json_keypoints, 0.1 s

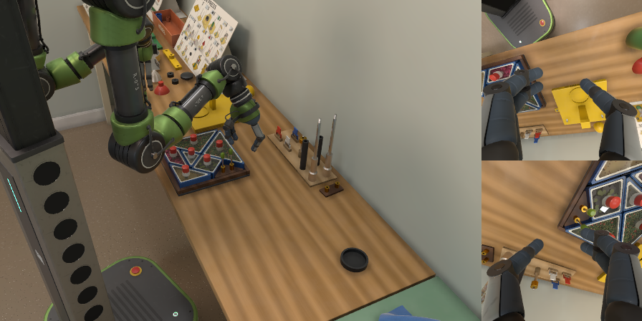R 424 -206 950, 3 7 -100, -27 96 6, 55, tips 0 -36 146, 12 35 147, -12 35 147. L 378 222 998, -3 -4 -100, 62 79 -5, 54, tips 0 36 145, 12 -35 147, -12 -35 146. Base. Camera -346 -1024 1774, 53 57 -62, 73 -68 0
{"right": {"points": [420.3, -214.3, 1069.9, 433.8, -241.4, 947.9, 413.8, -169.7, 952.6], "thumb": [0.0, -36.3, 145.8], "index": [11.5, 35.3, 146.9], "middle": [-11.5, 35.5, 146.6]}, "left": {"points": [381.1, 227.0, 1118.0, 400.7, 251.7, 996.4, 354.8, 193.2, 999.8], "thumb": [0.0, 36.2, 145.5], "index": [11.5, -35.4, 146.6], "middle": [-11.5, -35.3, 146.5]}, "base": [0.0, 0.0, 0.000]}

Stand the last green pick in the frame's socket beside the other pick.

{"right": {"points": [428.1, -252.4, 1069.5, 434.5, -285.1, 948.3, 420.9, -211.5, 950.8], "thumb": [0.0, -36.6, 145.9], "index": [11.5, 35.6, 146.9], "middle": [-11.5, 35.7, 146.6]}, "left": {"points": [381.0, 226.0, 1118.0, 401.1, 251.6, 996.5, 354.9, 192.8, 999.6], "thumb": [0.0, 37.0, 145.5], "index": [11.5, -35.1, 146.6], "middle": [-11.5, -36.0, 146.5]}, "base": [0.0, 0.1, 0.000]}
